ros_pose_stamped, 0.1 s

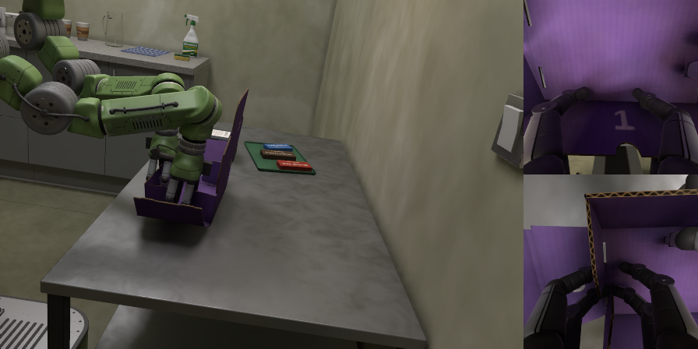R 520 -94 22, -10 0 -100, 3 100 0, 23, tips 18 -20 146, 18 20 147, -18 7 142, -18 -7 142. L 451 31 17, 2 1 -100, -3 -100 -1, 60, tips 19 38 147, 18 -38 147, -18 -38 147, -18 38 147. Base. Camera 694 -1093 496, 1 94 -34, 99 5 15
right_pose: {position: {x: 0.5203, y: -0.0942, z: 0.0216}, orientation: {x: -0.017, y: -0.999, z: -0.001, w: 0.050}}
right_gripper: {position: 0.0234}
right_thumb: {thumb_x: 0.0179, thumb_y: -0.0196, thumb_z: 0.1461}
right_index: {index_x: 0.0184, index_y: 0.0197, index_z: 0.1465}
right_middle: {middle_x: -0.0184, middle_y: 0.0070, middle_z: 0.1423}
right_ring: {ring_x: -0.0184, ring_y: -0.0066, ring_z: 0.1420}
left_pose: {position: {x: 0.4507, y: 0.0311, z: 0.0170}, orientation: {x: -1.000, y: 0.015, z: -0.010, w: 0.006}}
left_gripper: {position: 0.0600}
left_thumb: {thumb_x: 0.0186, thumb_y: 0.0380, thumb_z: 0.1466}
left_index: {index_x: 0.0184, index_y: -0.0380, index_z: 0.1466}
left_middle: {middle_x: -0.0184, middle_y: -0.0382, middle_z: 0.1466}
left_ring: {ring_x: -0.0184, ring_y: 0.0384, ring_z: 0.1474}
base: {forward: 0.0000, left: 0.0000, turn_left: 0.000}

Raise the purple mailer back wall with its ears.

right_pose: {position: {x: 0.5206, y: -0.0949, z: 0.0177}, orientation: {x: -0.016, y: -0.998, z: -0.001, w: 0.057}}
right_gripper: {position: 0.0233}
right_index: {index_x: 0.0184, index_y: 0.0191, index_z: 0.1461}
right_middle: {middle_x: -0.0184, middle_y: -0.0072, middle_z: 0.1350}
right_ring: {ring_x: -0.0184, ring_y: 0.0072, ring_z: 0.1351}
left_pose: {position: {x: 0.4490, y: 0.0325, z: 0.0074}, orientation: {x: -1.000, y: 0.015, z: 0.001, w: 0.015}}
left_gripper: {position: 0.0686}
left_thumb: {thumb_x: 0.0195, thumb_y: 0.0455, thumb_z: 0.1476}
left_index: {index_x: 0.0184, index_y: -0.0399, index_z: 0.1468}
left_middle: {middle_x: -0.0184, middle_y: -0.0389, middle_z: 0.1466}
left_ring: {ring_x: -0.0184, ring_y: 0.0384, ring_z: 0.1464}
base: {forward: 0.0001, left: -0.0001, turn_left: 0.000}
